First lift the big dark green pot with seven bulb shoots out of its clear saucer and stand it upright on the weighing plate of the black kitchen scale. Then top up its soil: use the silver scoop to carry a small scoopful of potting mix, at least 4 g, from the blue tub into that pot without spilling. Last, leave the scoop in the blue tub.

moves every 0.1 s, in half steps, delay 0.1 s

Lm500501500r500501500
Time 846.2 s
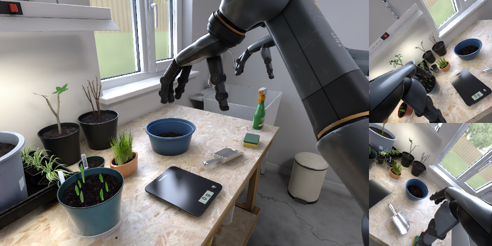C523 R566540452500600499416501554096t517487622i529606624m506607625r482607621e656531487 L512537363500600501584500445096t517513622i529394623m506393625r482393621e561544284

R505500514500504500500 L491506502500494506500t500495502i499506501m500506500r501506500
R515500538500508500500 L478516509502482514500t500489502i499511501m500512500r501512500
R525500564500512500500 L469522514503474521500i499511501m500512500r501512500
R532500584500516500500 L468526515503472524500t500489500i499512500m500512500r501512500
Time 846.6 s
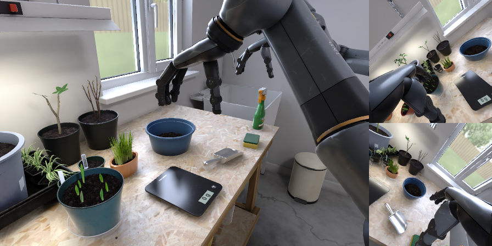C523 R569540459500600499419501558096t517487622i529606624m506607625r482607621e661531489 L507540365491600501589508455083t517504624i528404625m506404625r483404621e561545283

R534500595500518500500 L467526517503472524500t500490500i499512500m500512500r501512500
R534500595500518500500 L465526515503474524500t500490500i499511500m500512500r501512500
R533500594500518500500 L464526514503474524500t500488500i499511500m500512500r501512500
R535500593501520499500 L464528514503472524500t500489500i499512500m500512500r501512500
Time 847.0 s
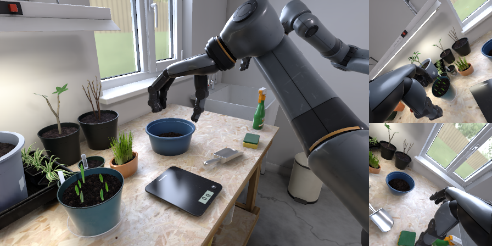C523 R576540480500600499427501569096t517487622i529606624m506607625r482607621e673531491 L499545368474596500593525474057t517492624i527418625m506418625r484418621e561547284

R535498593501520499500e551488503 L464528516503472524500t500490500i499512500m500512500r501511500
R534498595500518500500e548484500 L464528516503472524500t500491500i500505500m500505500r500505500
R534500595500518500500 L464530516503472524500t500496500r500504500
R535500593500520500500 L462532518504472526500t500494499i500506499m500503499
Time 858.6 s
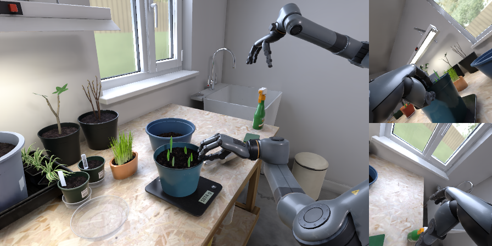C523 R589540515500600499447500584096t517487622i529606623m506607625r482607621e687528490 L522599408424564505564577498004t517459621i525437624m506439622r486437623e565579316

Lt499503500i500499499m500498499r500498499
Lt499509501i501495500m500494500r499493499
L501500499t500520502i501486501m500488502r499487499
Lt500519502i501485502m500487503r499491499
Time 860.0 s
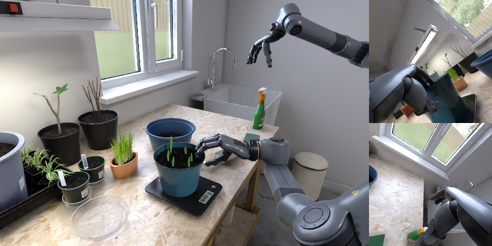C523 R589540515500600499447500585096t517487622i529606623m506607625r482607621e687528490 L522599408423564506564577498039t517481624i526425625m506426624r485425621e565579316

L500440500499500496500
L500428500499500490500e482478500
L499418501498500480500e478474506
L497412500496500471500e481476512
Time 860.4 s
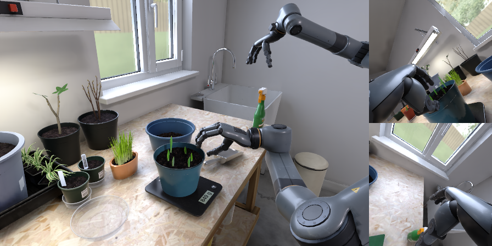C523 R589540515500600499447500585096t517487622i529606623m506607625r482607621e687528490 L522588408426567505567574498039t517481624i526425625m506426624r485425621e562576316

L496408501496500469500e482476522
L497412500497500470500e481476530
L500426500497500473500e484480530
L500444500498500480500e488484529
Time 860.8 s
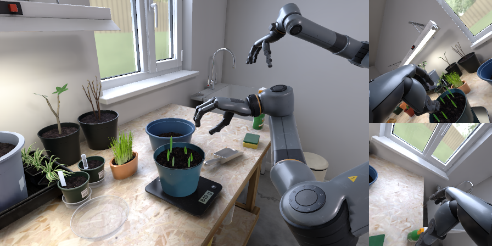C523 R589540515500600499447500584096t517487622i529606623m506607625r482607621e687528490 L521569408442581504581558496039t517481624i526425625m506426624r485425621e558571320

L500468500499500490500
hold
hold
hold
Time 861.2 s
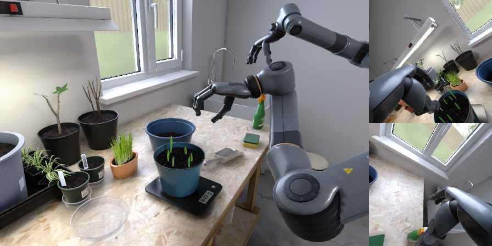C523 R589540515500600499447501585096t517487622i529606623m506607625r482607621e687528490 L522562408450587503586550495039t517481624i526425625m506426624r485425621e557569323

hold
L499500501
L496502501
hold
hold
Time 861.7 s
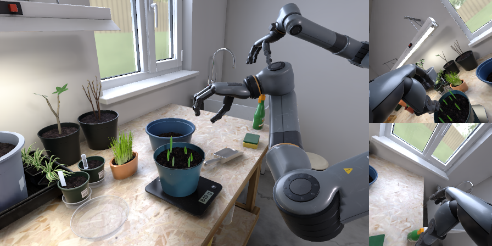C523 R589540515500600499447500585096t517487622i529606623m506607625r482607621e687528490 L521562409450586503586550495039t517481624i526425625m506426624r485425621e557569323

hold
Lt500504500i500496500m500506502r500496500
L500500500m500512496
Lm500512496
Li500499500m500512495
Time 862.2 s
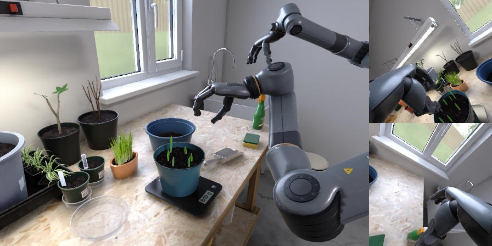C523 R589540515500600499447501585096t517487622i529606623m506607625r482607621e687528490 L521562409450586503586550495039t517485624i526422625m506436622r485421621e557569323

Lm500511495
Lm500511494
Lm500510494
Lm500510493
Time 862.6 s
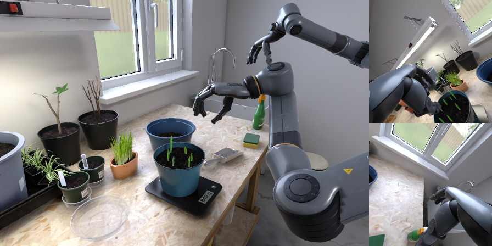C523 R589540515500600499447501585096t517487622i529606623m506607625r482607621e687528490 L521562409450586503586550495033t517485624i526422625m506449615r485421621e557569323

Lm500509493
Lm500509492
Lm500508492
Lm500508492
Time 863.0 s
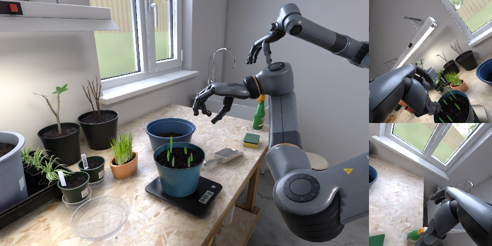C523 R589540515500600499447501585096t517487622i529606623m506607625r482607621e687528490 L521562409450586503586550495028t517485624i526422625m506459607r485421621e557569323

L501500501499502499500m500507491
L505502509497514497500m500507491
L510504518496526493500m500504493
L512504522495532491500m500502494
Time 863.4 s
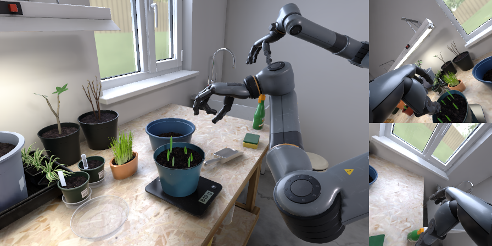C523 R589540515500600499447501585096t517487622i529606623m506607625r482607621e687528490 L522562410452587505587549488024t517485624i526422625m506468596r485421621e557569323

L513506523495536491500m500501495
L511506525495538491500m500500496
L511506525495538491500m500500496e498490477
L511506525495536491500m500499496e497490481
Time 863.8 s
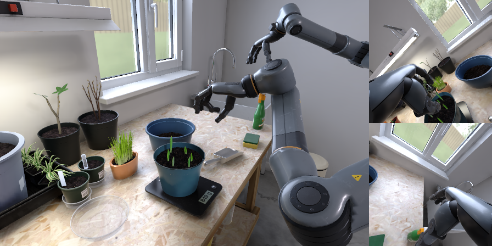C523 R589540515500600499447501585096t517487622i529606623m506607625r482607621e687528490 L525564416460591513583542464023t517485624i526422625m506470590r485421621e557569319

L511506525496536490500m500499496e498492486
L511508525496536490500m500499496
L513510526495536491500m500499496
L513518526495536491500m500499496
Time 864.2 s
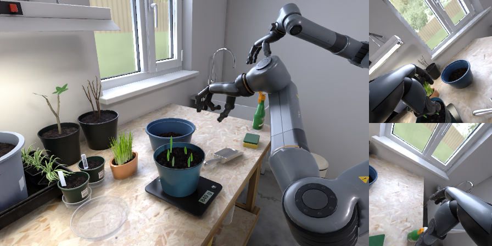C523 R589540515500600499447500585096t517487622i529606623m506607625r482607621e687528490 L528566421471594519573534441024t517485624i526422625m506468585r485421621e556567315

L513526529496536490500m500499496
L514542531495536488500m500499497
L517558533495534491500m500499497
L515582532496526493500m500498497
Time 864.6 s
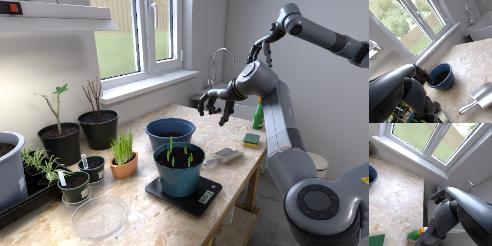C523 R589540515500600499447500585096t517487622i529606623m506607625r482607621e687528490 L531573428483596521557527422024t517485624i526422625m506467580r485421621e556567314

L514598528499518496500m500498497
L513606523
L509604519500502500500
L508588515
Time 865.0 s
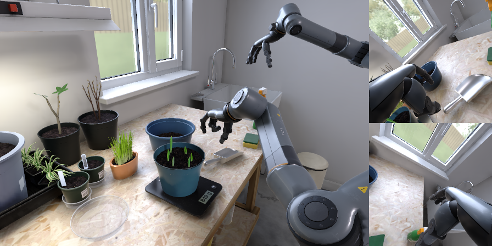C523 R589540515500600499447500585096t517487622i529606623m506607625r482607621e687528490 L535594434488597521548524416025t517485624i526422625m506465577r485421621e560573315

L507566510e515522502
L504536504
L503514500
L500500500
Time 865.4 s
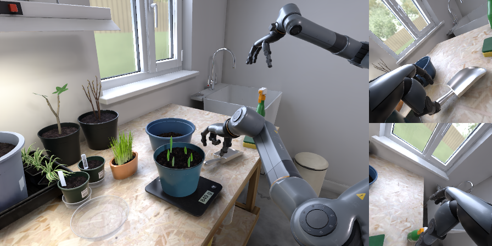C523 R589540515500600499447501585096t517487622i529606623m506607625r482607621e687528490 L536606436488597521548524416025t517485624i526422625m506465577r485421621e564578316

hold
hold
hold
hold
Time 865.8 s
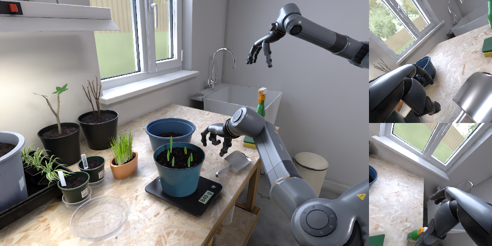C523 R589540515500600499447500585096t517487622i529606623m506607625r482607621e687528490 L536606436488597521548524416025t517485624i526422625m506465577r485421621e564579316

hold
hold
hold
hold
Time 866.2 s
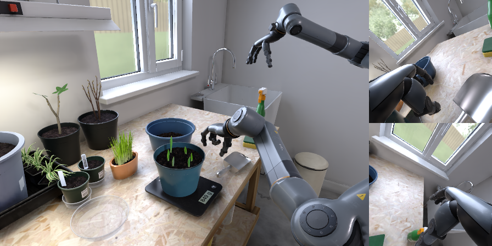C523 R589540515500600499447500585096t517487622i529606623m506607625r482607621e687528490 L536606436488597521548524416025t517485624i526422625m506465577r485421621e564579316

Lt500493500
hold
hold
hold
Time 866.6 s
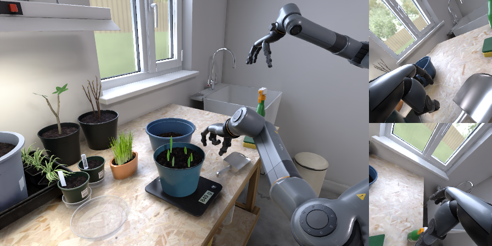C523 R589540515500600499447501585096t517487622i529606623m506607625r482607621e687528490 L536606436488597521548524416020t517480624i526422625m506465577r485421621e564579316

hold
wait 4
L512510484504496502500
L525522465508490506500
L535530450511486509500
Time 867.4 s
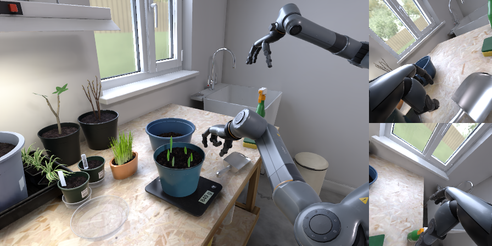C523 R589540515500600499447501585096t517487622i529606623m506607625r482607621e687528490 L537607434487597522550526417019t517478624i526422625m506465577r485421621e565580315

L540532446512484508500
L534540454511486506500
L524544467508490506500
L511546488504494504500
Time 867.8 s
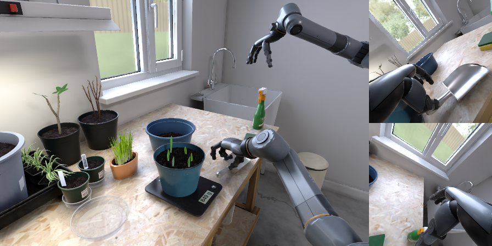C523 R589540515500600499446500584096t517487622i529606623m506607625r482607621e687528490 L544614423479593529556536426019t517478624i526422625m506465577r485421621e577588303

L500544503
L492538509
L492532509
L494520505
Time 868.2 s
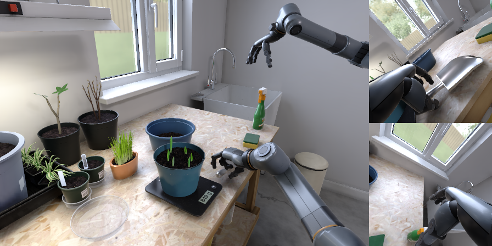C523 R589540515500600499447501585096t517487622i529606623m506607625r482607621e687528490 L544623424477593529557537427019t517478624i526422625m506465577r485421621e583592303

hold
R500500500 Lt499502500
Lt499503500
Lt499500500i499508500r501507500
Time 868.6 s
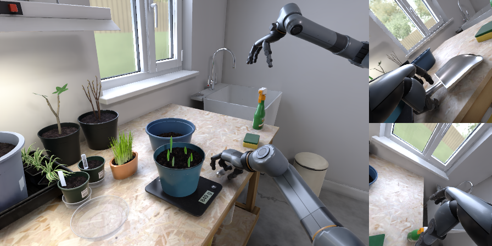C523 R589540515500600499447500585096t517487622i529606623m506607625r482607621e687528490 L544624424477593529557537427017t517477623i526422625m506465577r485421621e584593304

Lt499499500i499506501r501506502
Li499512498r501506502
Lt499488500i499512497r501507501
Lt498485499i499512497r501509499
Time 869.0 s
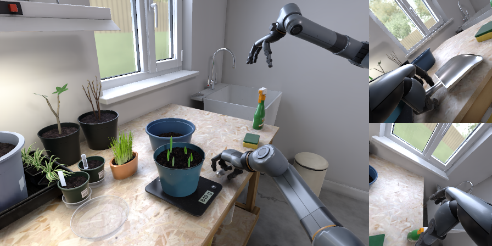C523 R589540515500600499447500585096t517487622i529606623m506607625r482607621e687528490 L544624424477593529557537427008t516474623i525434623m506465577r485429622e584593304

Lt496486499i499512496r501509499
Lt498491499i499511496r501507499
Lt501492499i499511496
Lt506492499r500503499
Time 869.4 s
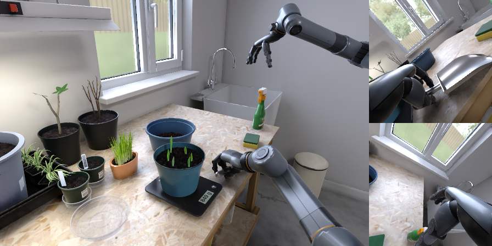C523 R589540515500600499447501585096t517487622i529606623m506607625r482607621e687528490 L543625424477593529557537427000t512466624i525441621m506465577r486437622e584593304

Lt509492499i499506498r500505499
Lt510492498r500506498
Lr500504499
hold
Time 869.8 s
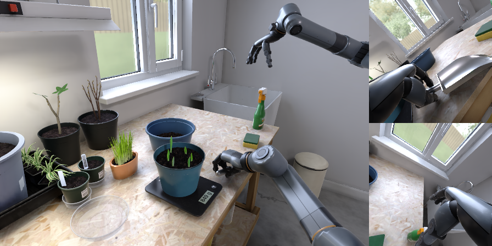C523 R589540515500600499447501585096t517487622i529606623m506607625r482607621e687528490 L543625424477593529557537427000t520465624i525443621m506465576r486441620e584593304

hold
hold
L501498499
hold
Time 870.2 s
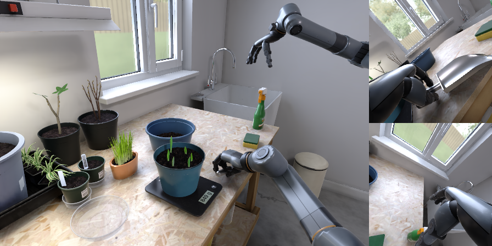C523 R589540515500600499447500585096t517487622i529606623m506607625r482607621e687528490 L543625424477593529557537427000t522464624i525443621m506465576r486442620e584593304

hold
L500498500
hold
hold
